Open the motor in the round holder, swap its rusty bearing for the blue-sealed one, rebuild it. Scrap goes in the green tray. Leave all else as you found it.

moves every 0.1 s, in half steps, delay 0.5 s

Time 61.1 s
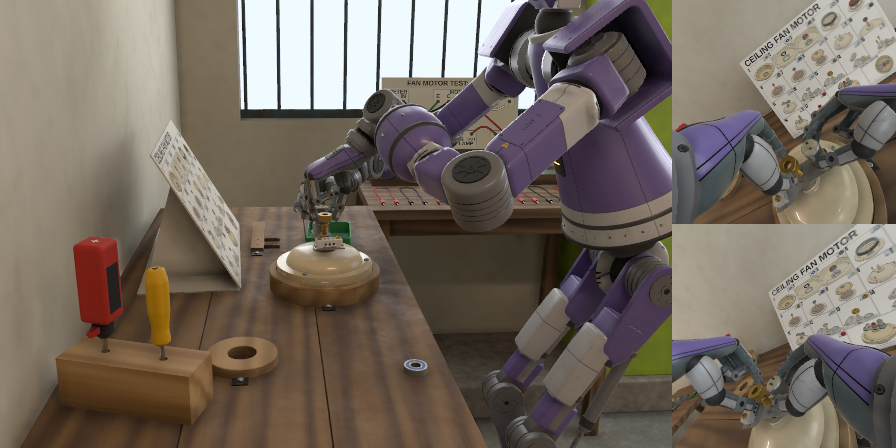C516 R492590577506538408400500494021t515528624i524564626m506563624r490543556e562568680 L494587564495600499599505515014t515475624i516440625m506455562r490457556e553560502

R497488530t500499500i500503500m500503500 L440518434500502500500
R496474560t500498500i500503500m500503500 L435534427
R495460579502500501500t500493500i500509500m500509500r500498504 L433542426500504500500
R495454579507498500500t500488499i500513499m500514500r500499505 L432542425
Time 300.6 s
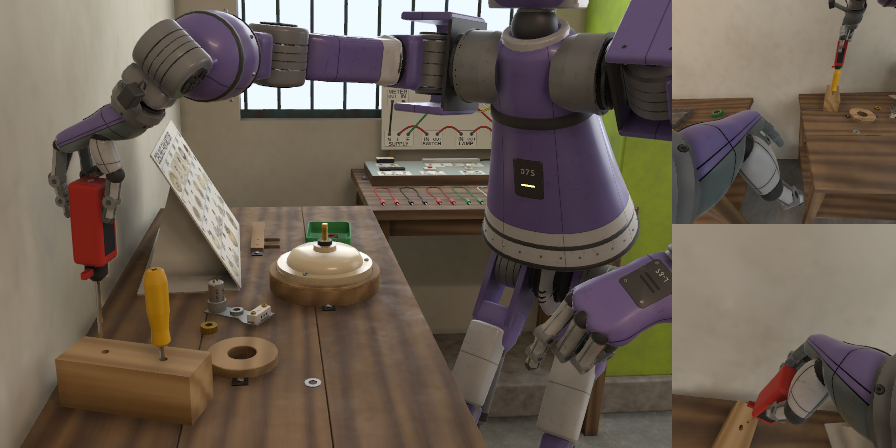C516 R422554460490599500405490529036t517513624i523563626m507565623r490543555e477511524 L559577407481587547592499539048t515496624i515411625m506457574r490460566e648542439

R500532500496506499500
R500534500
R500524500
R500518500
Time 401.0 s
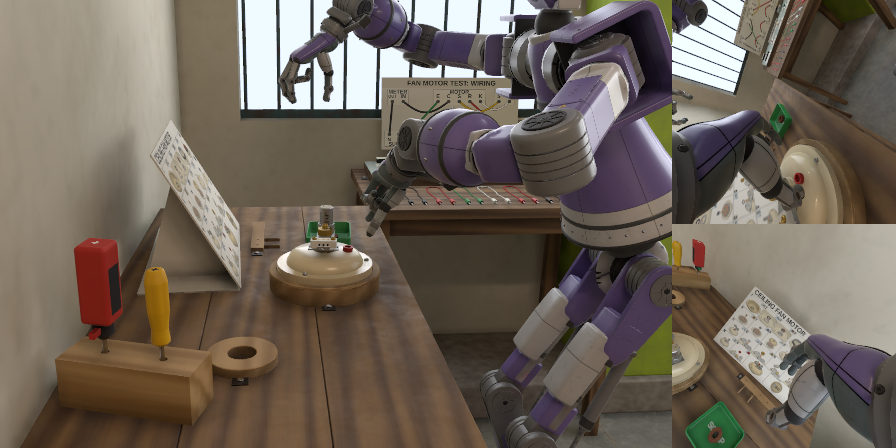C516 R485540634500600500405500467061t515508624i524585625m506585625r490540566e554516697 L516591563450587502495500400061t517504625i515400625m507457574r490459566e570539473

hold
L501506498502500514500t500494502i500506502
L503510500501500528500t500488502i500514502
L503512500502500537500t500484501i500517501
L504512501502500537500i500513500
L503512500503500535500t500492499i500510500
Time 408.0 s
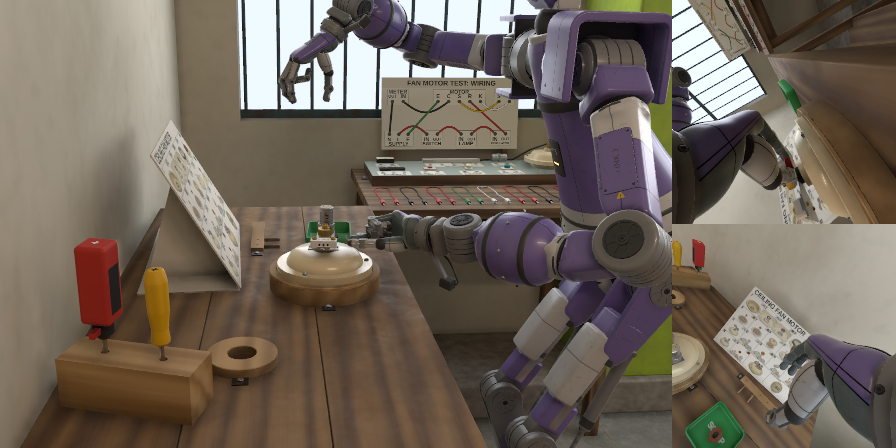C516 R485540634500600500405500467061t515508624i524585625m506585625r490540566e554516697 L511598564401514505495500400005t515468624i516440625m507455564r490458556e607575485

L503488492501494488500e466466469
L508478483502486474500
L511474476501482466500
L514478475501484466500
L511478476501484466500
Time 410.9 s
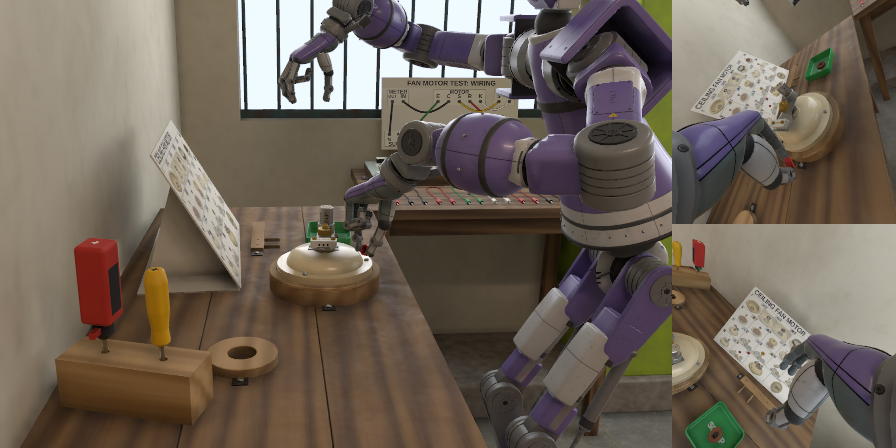C516 R485540634500600500405500467061t515508624i524585625m506585625r490540566e554516697 L512593531488599496570505429005t516468624i516440625m507455563r489457556e589541466

L484522475529482485500
L484520475528480486500
L484520472528480486500e499510504
L485522473528482486500
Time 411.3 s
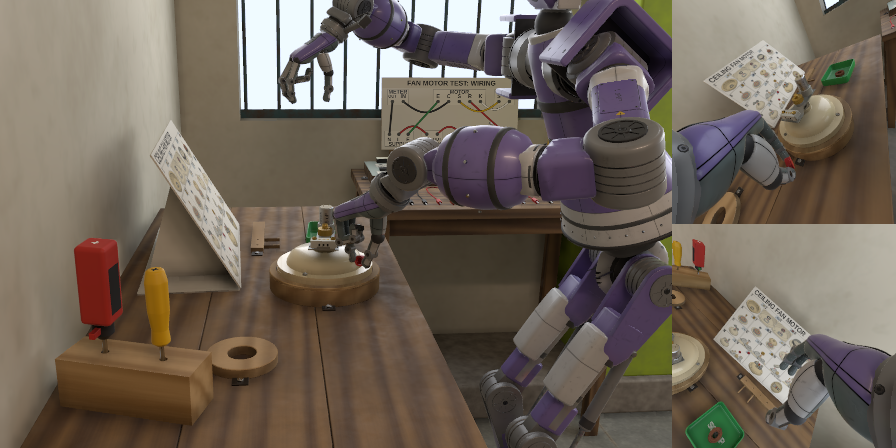C516 R485540634500600500405500467061t515508624i524585625m506585625r490540566e554516697 L509596526498599516580511440005t516468624i516440625m507455563r489457556e592541465

L485522473528482486500
L487524475529482485500
L485524473529482485500
L485524473528482484500
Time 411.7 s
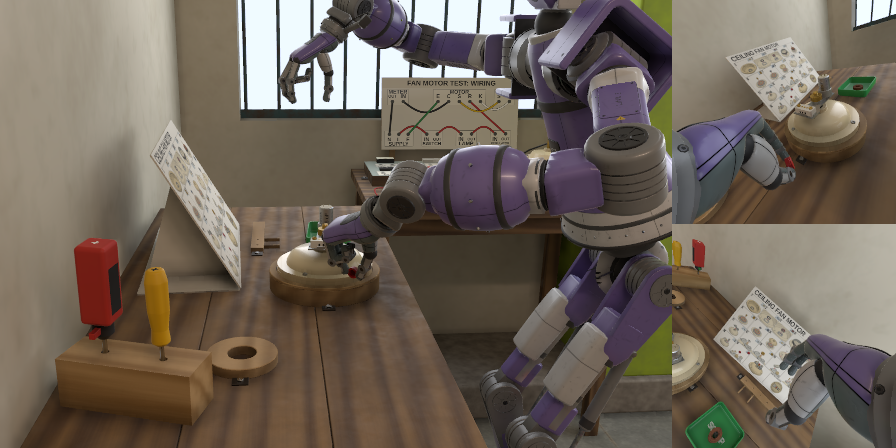C516 R485540634500600500405500467061t515508624i524585625m506585625r490540566e554516697 L506601521505592539589513457006t516468624i516440625m507455563r489457556e592544466

L487522475527482485500
L487522475528482486500
L487524475528482486500
L487526475529482485500
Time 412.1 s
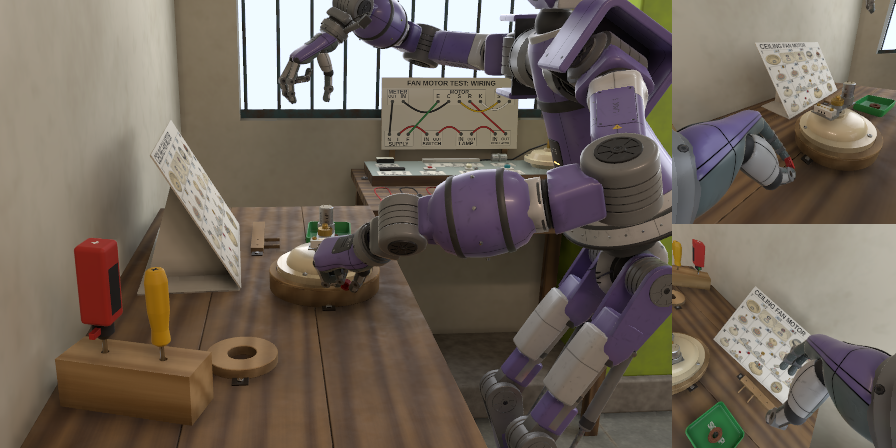C516 R485541634500600500405500467061t515508624i524585625m506585625r490540566e554516697 L503604516508582556594512469006t516468624i516440625m507455563r489457556e591549468

L487522477525482487500
L493514487517488491500
L496504495505496496500
hold
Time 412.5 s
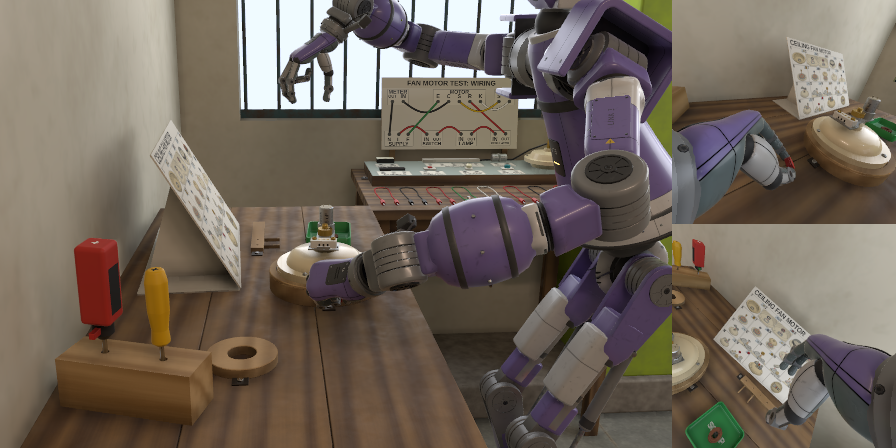C516 R485540634500600500405500467061t515508624i524585625m506585625r490540566e554516697 L500609511508566575599505485006t516468624i516440625m507455563r489457556e589556472

hold
L500516500
L500532500
L502538501
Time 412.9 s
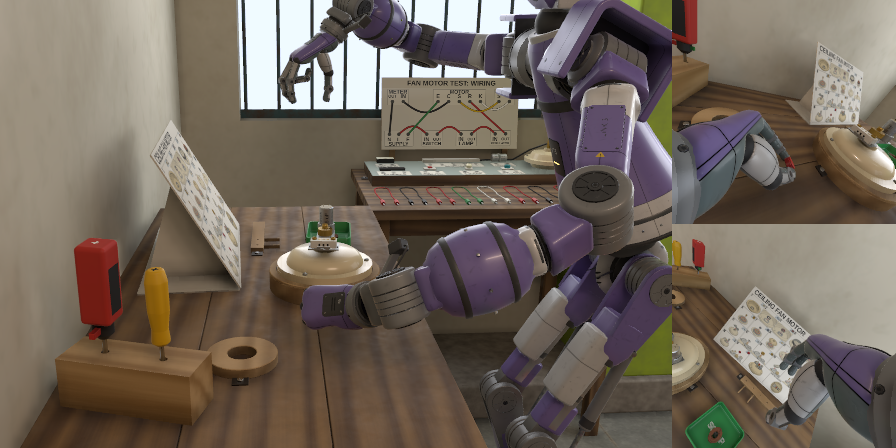C516 R485540634500600500405500467061t515508624i524585625m506585625r490540566e554516697 L498612508505556583600500494006t516468624i516440625m507455563r489457556e587559475

L502534501
L500526500
L500516500
L498508499
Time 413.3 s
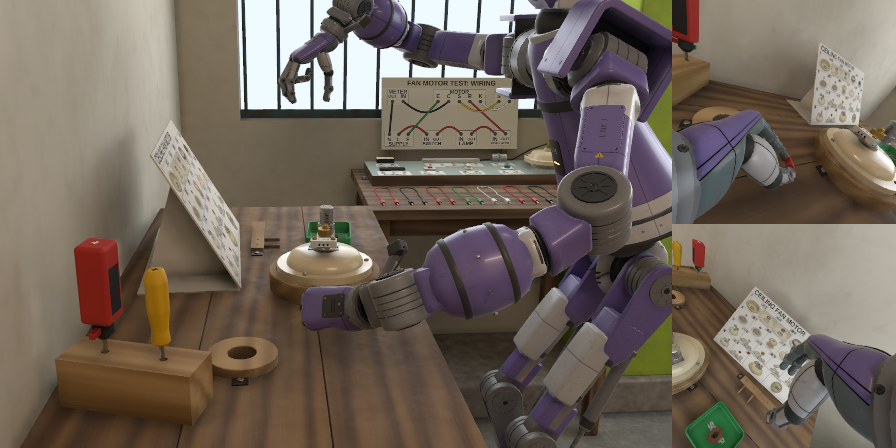C516 R485540634500600500405500467061t515508624i524585625m506585625r490540566e554516697 L498615508505556583600500493006t516468624i516440625m507455563r489457556e586561477

L500506497
hold
L501506496
hold
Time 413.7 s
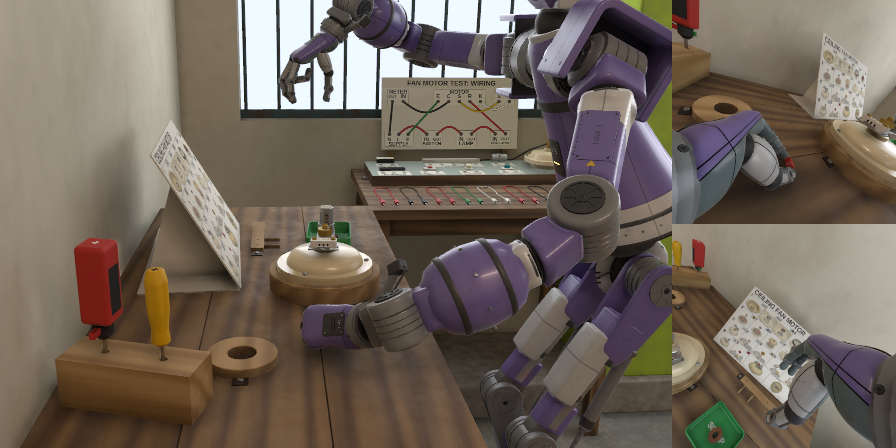C516 R485541634500600500405500467061t515508624i524585625m506585625r490540566e554516697 L498620508505556583600500493006t516468624i516440625m507455563r489457556e584564480

hold
hold
L500506497501500498500t500494499i501505499
Lt499500500i500501500
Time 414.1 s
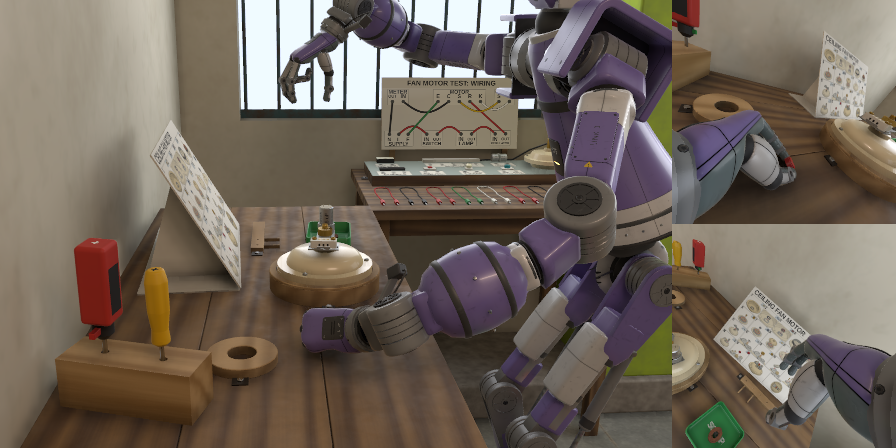C516 R485540634500600500405500467061t515508624i524585625m506585625r490540566e554516697 L498621508505556582600501493006t517468624i516440625m507455563r489457555e584564480

Lt500501500i500499500
Lt500502500i500499500
Lt500502500i500498500
Lt500503500i500497500
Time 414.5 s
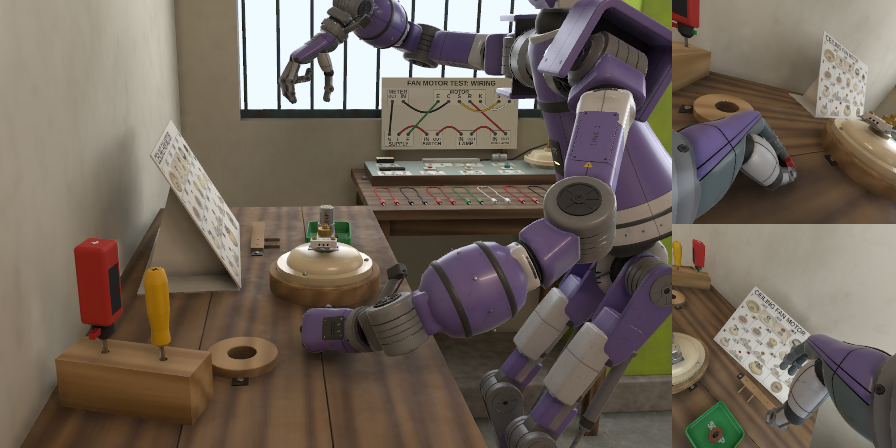C516 R485541634500600500405500467061t515508624i524585625m506585625r490540566e554516697 L498621508505556582600501493006t517468624i516440625m507455563r489457555e584564480

Lt499509500i499490500m500501504r501502503
Lt498511500i499489500r501502508
Lm499500507r501502507
L501506498t498506500i499495500m499500506r501501507
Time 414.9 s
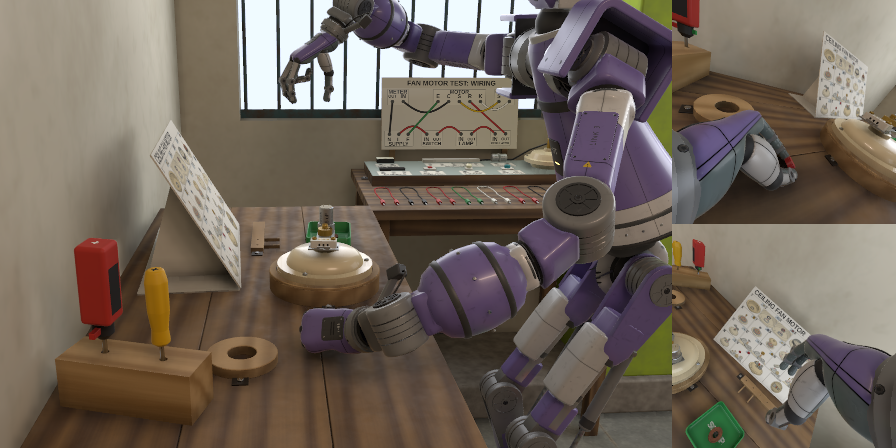C516 R485541634500600500405500467061t515508624i524585625m506585625r490540566e554516697 L498621508505556582600501493009t517470624i516438626m507455563r489457555e584564480

Li500499500m500500506r500500510
Lt498502500i500501500m500501504r500499509
Lm500500502r500498509
Lt498500500m500500502r500497506
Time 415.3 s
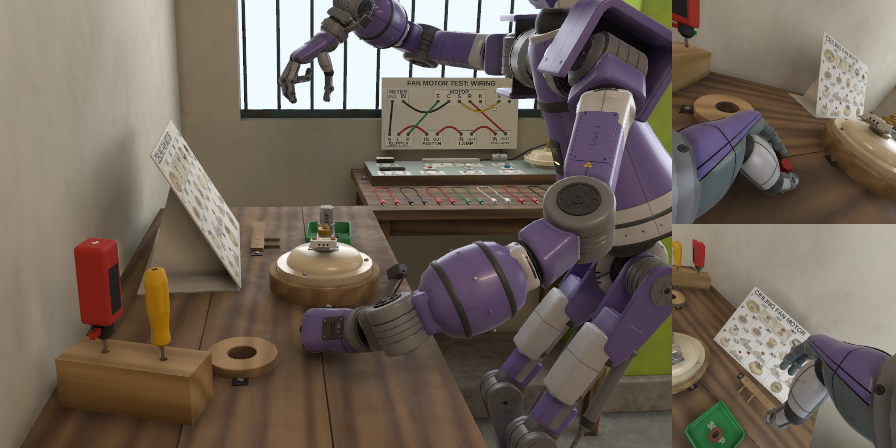C516 R485540634500600500405500467061t515508624i524585625m506585625r490540566e554516697 L498621508505557582600501493024t516480624i515427626m506456568r490460560e584564480

L500498503r500498505
L500482503500500497500t499499500e505482484
L500470503491500498500t500498500e512470471
L500468503477500500500t501497500r500500496e520458465
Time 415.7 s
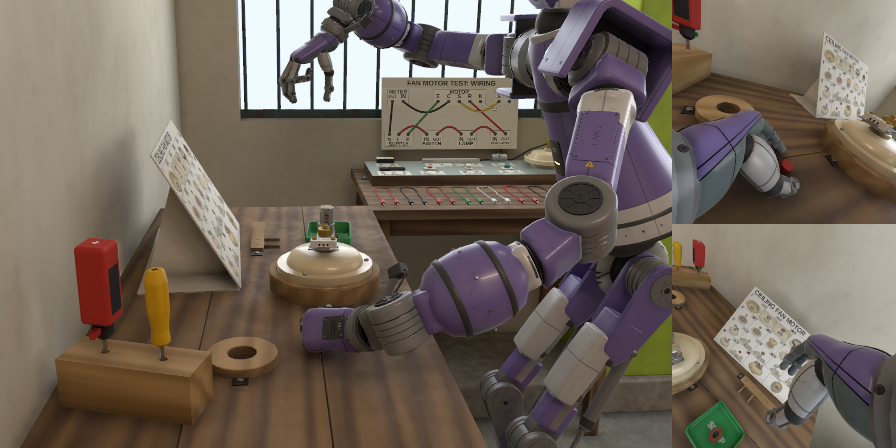C516 R485540634500600500405500467061t515508624i524585625m506585625r490540566e554516697 L498620507505557582600501494025t515482624i515427626m506457573r490461569e584564480

L502474507468500503500r500501494
L501476506464500505500
L501480506462500503500
L502480507462500503500r500500499
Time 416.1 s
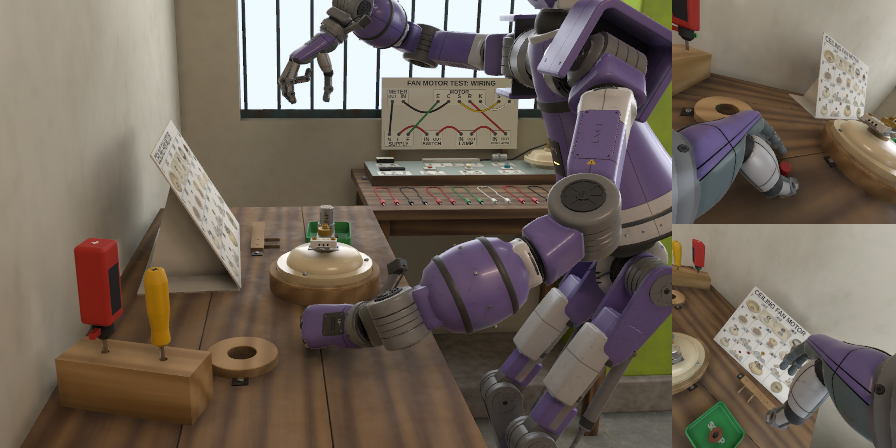C516 R484541634500600500405500467061t515508624i524585625m506585625r490540566e554516697 L498617508505559581600500494025t514481624i515427626m506457574r490459573e586561476

L504480508464500505500
L501478508464500505500
L501480508462500503500
L501482508462500503500
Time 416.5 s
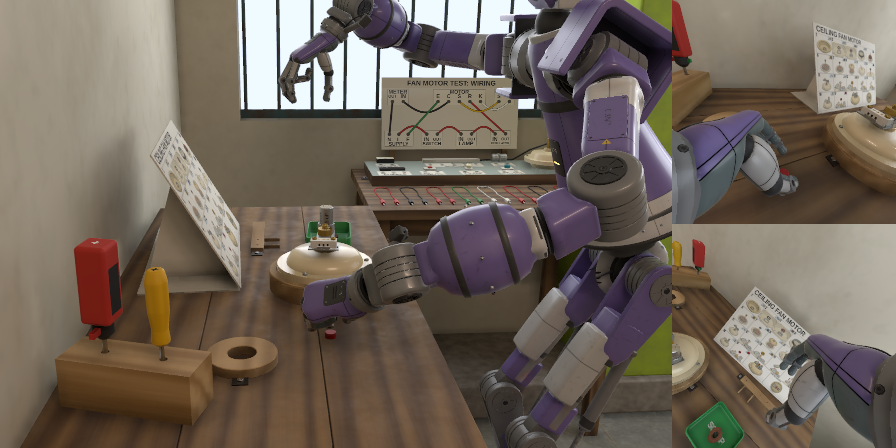C516 R485540634500600500405500467061t515508624i524585625m506585625r490540566e554516697 L498613508503580560600500494022t515479624i515427626m506457574r490460567e589551469

L502482507462500503500
L501482508462500503500
L500482507462498503500
L500484507464498505500
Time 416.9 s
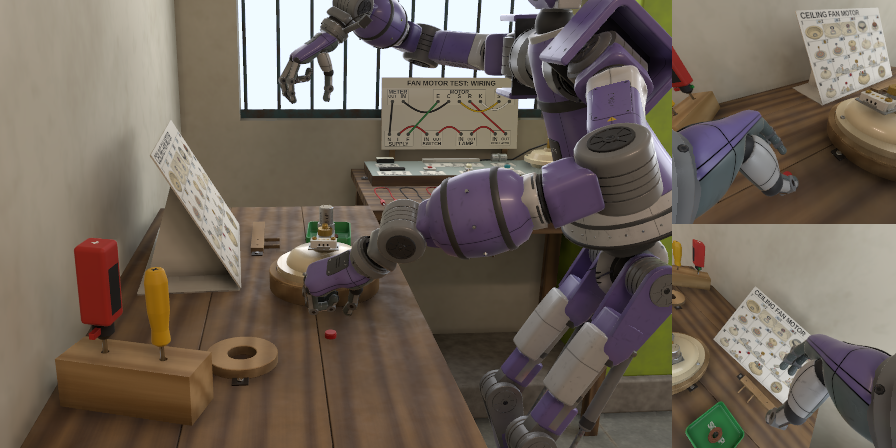C516 R485540634500600500405500467061t515508624i524585625m506585625r490540566e554516697 L499609509501593536600502493022t515479624i515427626m506457574r490460567e589542466

L499486504471500505500
Le490500503
L500498500496500499500
hold
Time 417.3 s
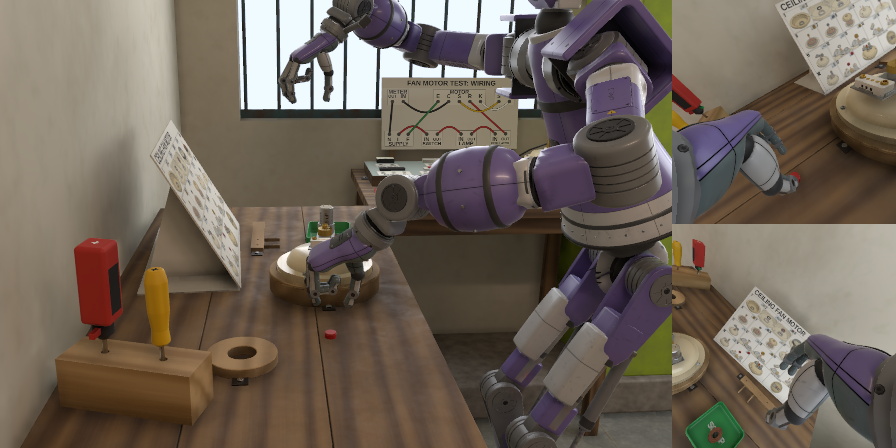C516 R485540634500600500405500467061t515508624i524585625m506585625r490540566e554516697 L499606510498599510600503494022t515479624i515427626m506457574r490460567e588541466

hold
hold
hold
Lt500503501i499495501
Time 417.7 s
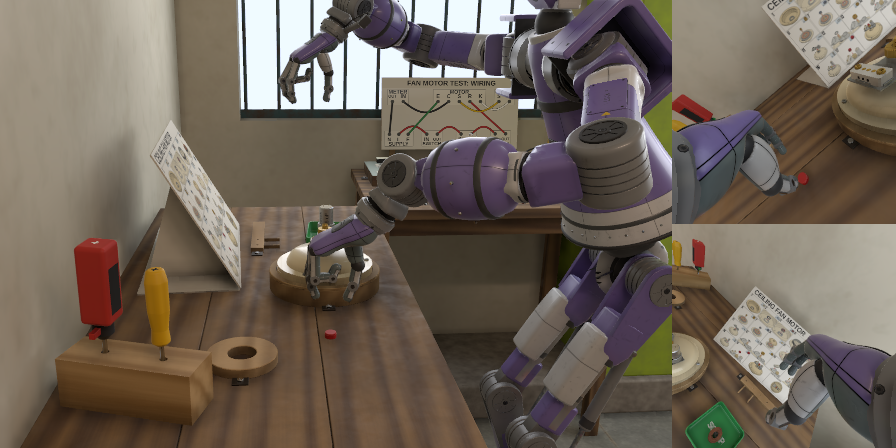C516 R485541634500600500405500467061t515508624i524585625m506585625r490540566e554516697 L499604510496600500600504493022t515479624i515427626m506457574r490460567e586541467

Lt500513502i499485502
Lt500525501i500474500
Lt501528498i501473497
Lt501521496i501482496
Lt500511497
hold
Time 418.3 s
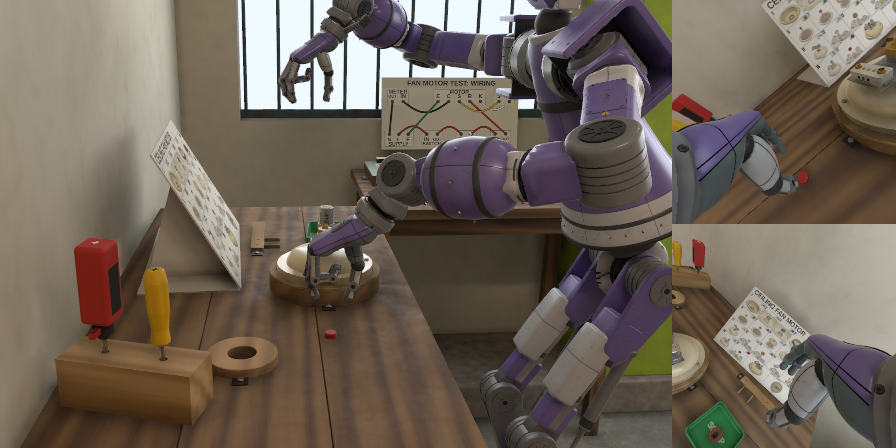C516 R485540634500600500405500467061t515508624i524585625m506585625r490540566e554516697 L499604510497600500600503493029t515483626i515422627m506457574r490460567e586541467

hold
hold
hold
hold
